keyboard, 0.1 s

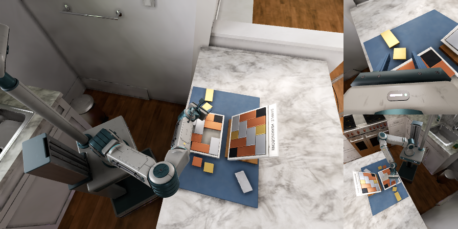R 159 911 555, 54 58 62, 75 1 -66, 60. Base. Camera 988, -4 87 49, 100 4 0

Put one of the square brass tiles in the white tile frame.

> d2 f8 w5 e1
